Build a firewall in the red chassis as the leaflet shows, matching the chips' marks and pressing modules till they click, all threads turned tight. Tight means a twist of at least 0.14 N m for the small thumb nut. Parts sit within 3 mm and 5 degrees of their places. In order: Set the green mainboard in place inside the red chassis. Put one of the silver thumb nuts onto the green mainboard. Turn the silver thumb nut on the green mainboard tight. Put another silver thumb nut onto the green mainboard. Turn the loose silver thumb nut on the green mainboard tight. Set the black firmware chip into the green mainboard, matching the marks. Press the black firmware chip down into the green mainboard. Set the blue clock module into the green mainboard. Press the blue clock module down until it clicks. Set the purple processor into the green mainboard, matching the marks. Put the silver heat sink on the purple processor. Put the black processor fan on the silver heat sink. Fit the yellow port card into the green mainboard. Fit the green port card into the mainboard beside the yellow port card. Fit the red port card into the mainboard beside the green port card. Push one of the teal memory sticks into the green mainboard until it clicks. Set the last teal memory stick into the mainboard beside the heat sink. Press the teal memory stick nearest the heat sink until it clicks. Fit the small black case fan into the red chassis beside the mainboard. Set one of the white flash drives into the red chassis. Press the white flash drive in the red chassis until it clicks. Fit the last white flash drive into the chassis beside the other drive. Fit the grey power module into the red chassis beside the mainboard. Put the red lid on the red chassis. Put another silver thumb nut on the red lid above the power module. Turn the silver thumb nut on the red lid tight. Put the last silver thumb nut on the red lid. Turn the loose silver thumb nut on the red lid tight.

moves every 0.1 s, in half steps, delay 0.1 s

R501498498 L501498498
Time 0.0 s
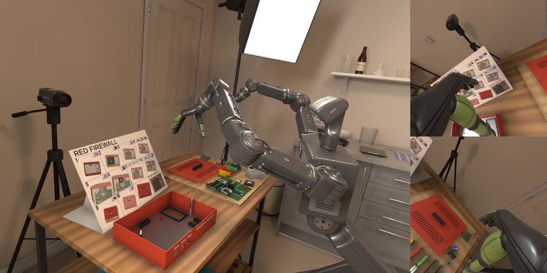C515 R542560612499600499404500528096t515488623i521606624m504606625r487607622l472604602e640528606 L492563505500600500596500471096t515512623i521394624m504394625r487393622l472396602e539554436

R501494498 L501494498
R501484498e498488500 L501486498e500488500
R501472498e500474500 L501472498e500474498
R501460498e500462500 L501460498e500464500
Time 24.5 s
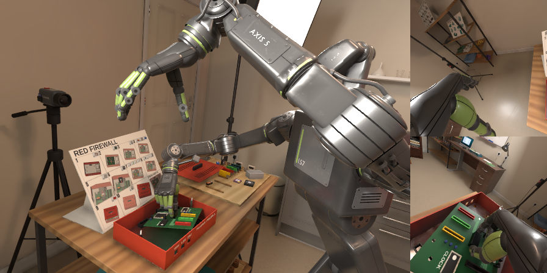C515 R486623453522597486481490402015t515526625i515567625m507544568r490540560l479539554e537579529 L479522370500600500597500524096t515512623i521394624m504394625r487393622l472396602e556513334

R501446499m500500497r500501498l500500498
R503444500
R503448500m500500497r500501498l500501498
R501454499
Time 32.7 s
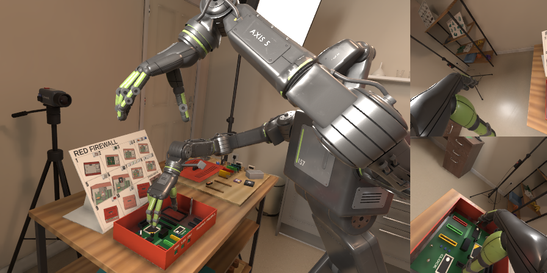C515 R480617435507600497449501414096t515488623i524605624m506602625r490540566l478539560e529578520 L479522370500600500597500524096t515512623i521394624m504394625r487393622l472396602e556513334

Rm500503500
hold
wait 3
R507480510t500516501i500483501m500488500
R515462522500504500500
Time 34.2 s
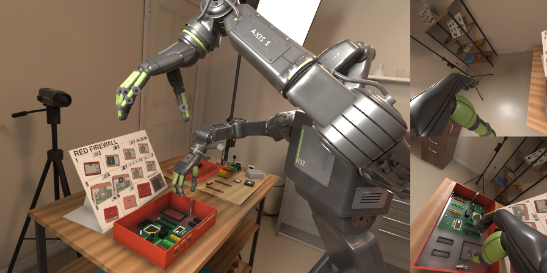C515 R498608469508600495424502435037t515521625i524572625m506574625r490540566l478539560e556556554 L480522370500600500597500524096t515512623i521394624m504394625r487393622l472396602e556513335

R535498609501542496500t500502500i500498500m500497500r500500499
R527498612501544496500t500505499i500497500m500497499l501500499
R517498614500544497500t500501500i500500501m500497500r500500501l501500500
R506498614500544497500t500507499i499497500m500497500r500500499l500500499
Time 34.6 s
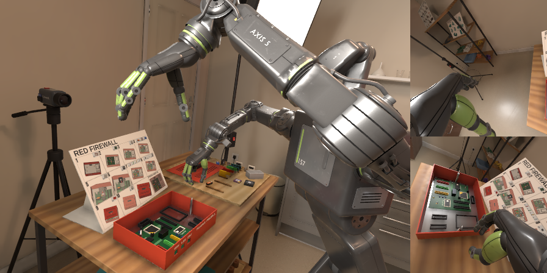C515 R504608494508599492407504463029t515525624i524568625m506569625r490540566l479539559e573531561 L480522370500600500597500524096t515512623i521394624m504394625r487393622l472396602e556513335

R489498615500544497500t500498500i500501500m500500501r500500501l500500501
R474498613500540497500e527470498
R461498609500536497500r500500501
R450498604501530499500
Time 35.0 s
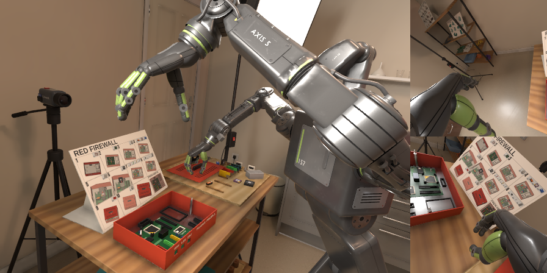C515 R500608519507599489400506493029t515525624i524569625m506569626r490540566l479539560e579523560 L479522370500600500597500524096t515512623i521394624m504394625r487393622l472396602e556513335

R441498596501524499500
R432498590500522497500
R425496586501518499500
R422496583501516499500
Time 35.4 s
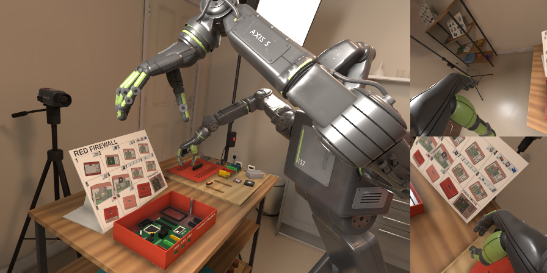C515 R486608540507599487401508512030t515524624i524569625m506569626r490540566l479539560e574529561 L479522370500600500597500524096t515512623i521394624m504394625r487393622l472396602e556513335

R418500579500514500500
R415506577500512500500
R418518571500510500500
R423530562500508500500
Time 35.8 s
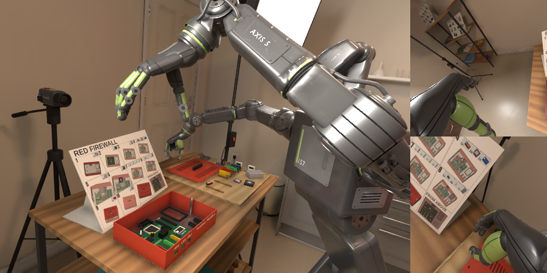C515 R468610557507599485403510521030t515524624i524569625m506569626r490540566l479539560e562548558 L479522370500600500597500524096t515512623i521394624m504394625r487393622l472396602e556513334

R437544548503506500500
R455550534503504500500
R475548518
R492540506
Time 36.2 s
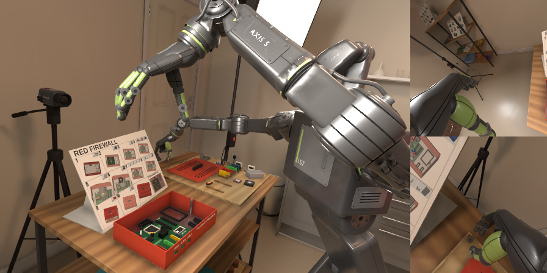C515 R456620567507598484404511525030t515524624i524569625m506569626r490540566l479539560e548561549 L479522370500600500597500524096t515512623i521394624m504394625r487393622l472396602e556513334

R500522500
hold
hold
hold
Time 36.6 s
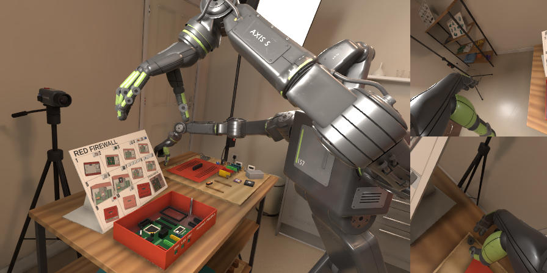C515 R455625567507599485404510525030t515524624i524569625m506569626r490540566l479539560e547563547 L480522370500600500597500524096t515512623i521394624m504394625r487393622l472396602e556513334

hold
hold
R503496497
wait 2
R504508498
R506522497
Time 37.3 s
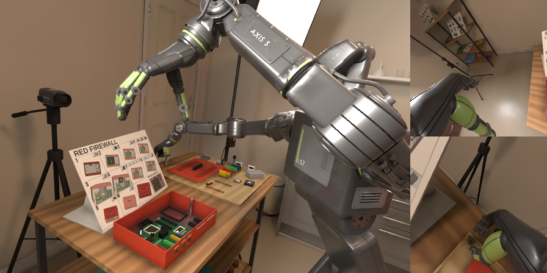C515 R455625567507599485404510525030t515524624i524569625m506569626r490540566l479539560e547563547 L479522370500600500597500524096t515512623i521394624m504394625r487393622l472396602e556513334

R504528496
R501528496
R503526497
R504522498
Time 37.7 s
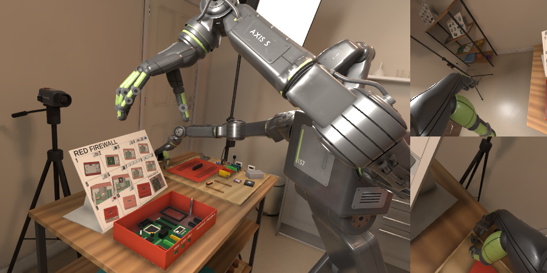C515 R455632567507599485404510525030t515524624i524569625m506569626r490540566l479539560e546567545 L479522370500600500597500524096t515512623i521394624m504394625r487393622l472396602e556513334

R504512498
hold
Rm500501500
Rm500502500
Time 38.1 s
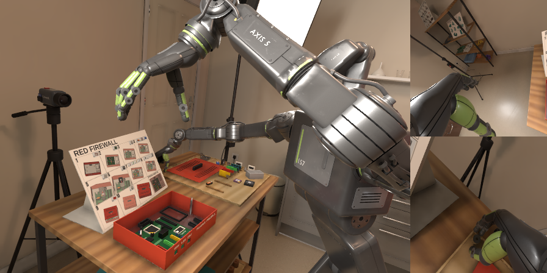C515 R455634567506599485404510525030t515524624i524569625m506569625r490540566l479539560e546567545 L479522370500600500597500524096t515512623i521394624m504394625r487393622l472396602e556513334

hold
R503498500
R504498501m501502501
hold
hold
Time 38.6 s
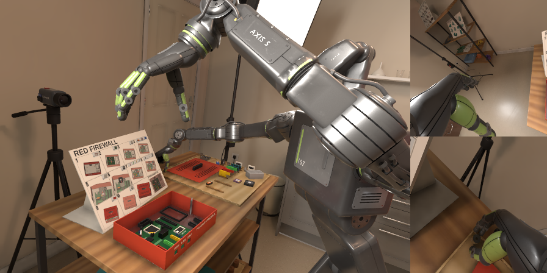C515 R455634567506599485404510525030t515524624i524569625m507569625r490540566l479539560e545567544 L479522370500600500597500524096t515512623i521394624m504394625r487393622l472396602e556513334

hold
Rt500504500i500495500m500497501
hold
Ri500495500m499496501
R504498498t500503500i500495500m499495500
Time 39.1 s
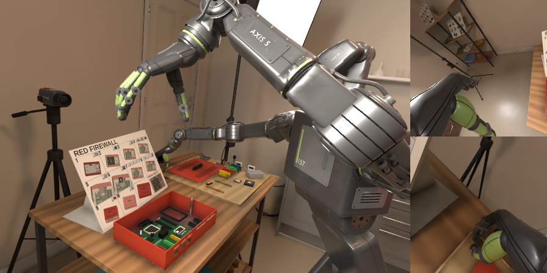C515 R455634567506599485404510525023t515528624i524564625m507566625r490540566l479539560e545567544 L479522370500600500597500524096t515512623i521394624m504394625r487393622l472396602e556513334

Rt500503500i500495500m499495500
Ri500495500m500495500
Rt500503500i500495500m500495500
Rt500498500i499500500m500495500
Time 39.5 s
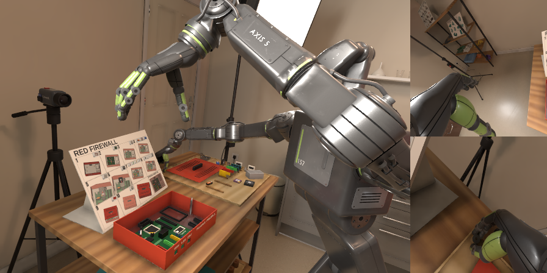C515 R455634568507599485404510525016t515529624i524560626m506560625r490540566l479539560e545567544 L479522370500600500597500524096t515512623i521394624m504394625r487393622l472396602e556513334

Rm500495500
Ri500501499m500495500
Rm500495500
Rm500495500
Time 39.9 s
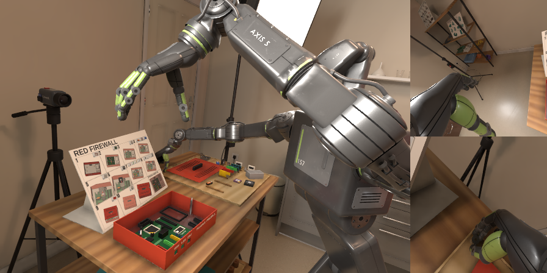C515 R455634567507599485404510525016t515527624i524561625m506554626r490540566l479539560e545567544 L479522370500600500597500524096t515512623i521394624m504394625r487393622l472396602e556513334

Rt500507499i499497499m500498498r500500499l500500499
Rt501511498i499495499m500498498r500500497l500500497
Rl501500497
R503494497t501509498i499495499m500497498r500500497
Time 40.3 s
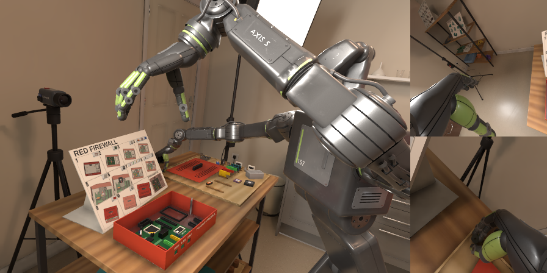C515 R455634567507599485404510525011t515531624i524560625m506553625r490540564l479539558e545567544 L479522370500600500597500524096t515512623i521394624m504394625r487393622l472396602e556513334

R503490497t501510498i499493498m500495498r500500497l501501497
R504486498t501511497i499491498
R503480500t501512496i499491497r500500497e499486504
R503470500t501514496i498489497m499496499r500500497l500500498
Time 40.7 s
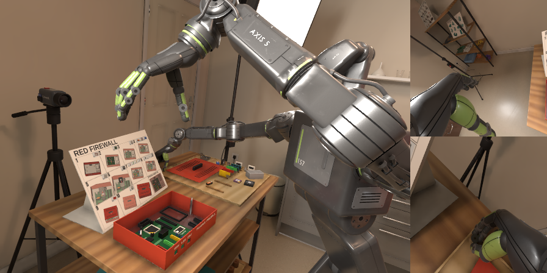C515 R455632567507599485404510525009t515532624i524560626m506551624r490540561l479540555e546566546 L479522370500600500597500524096t515512623i521394624m504394625r487393622l472396602e556513334

R503458497l500500498
R504456498t502514496i497488496r500501497l500500498
R503460497l500501498
R503474497t503514496i497487495
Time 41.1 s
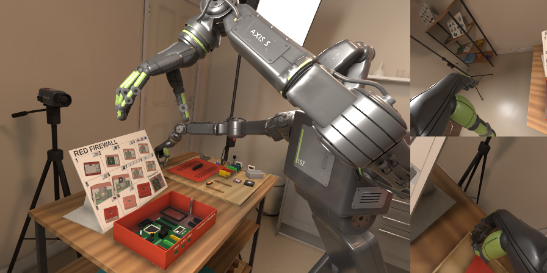C515 R455624568507599485404510525007t514533624i524560626m505549624r490540558l479541553e548562548 L479522370500600500597500524096t515512623i521394624m504394625r487393622l472396602e556513334

Rr500501499
hold
hold
R504472496r499501499l500501499
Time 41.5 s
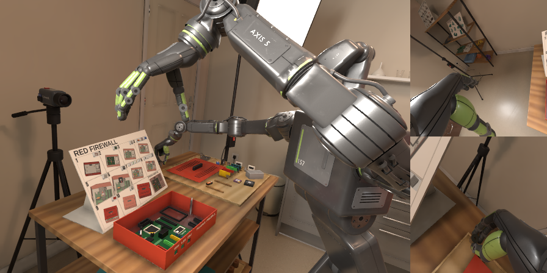C515 R455623567507599485404510525007t514532624i524560626m505549624r490541557l478541552e548562548 L479522370500600500597500524096t515512623i521394624m504394625r487393622l472396602e556513334

R510448490500498500500
R523432472501494501500
R536432449500488503500m500499500r500501499
R550442426500482503500t503516495i498486495
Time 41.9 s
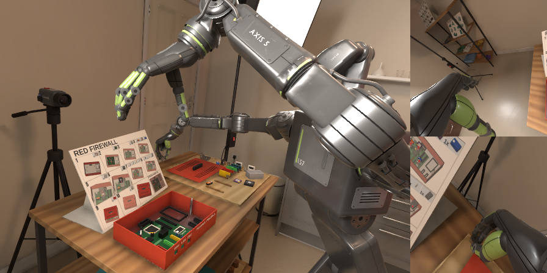C515 R459611562506599486403509521007t514532624i524560626m505549624r490542556l478542551e556554554 L479522370500600500597500524096t515512623i521394624m504394625r487393622l472396602e556513334

R559458407500476503500t504518494m500498499
R563478397497472503500t504519494i497485494m500497498
R563492394497470503500t504518494
R561498393497468503500i497484494
